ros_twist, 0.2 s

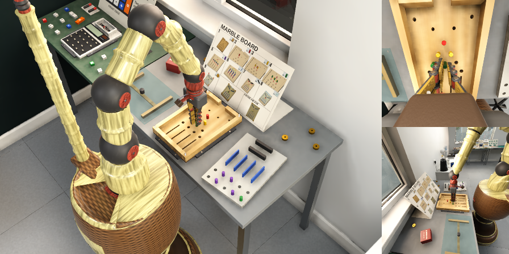R 446 74 51, 0 0 -100, -7 -100 0, 9. Camera -386 -840 1499, 42 48 -77, 71 -70 -5

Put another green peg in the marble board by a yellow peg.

twist: {linear: {x: 0.002, y: 0.000, z: -0.018}, angular: {x: 0.00, y: 0.00, z: 0.00}}
gripper: {position: 0.000}
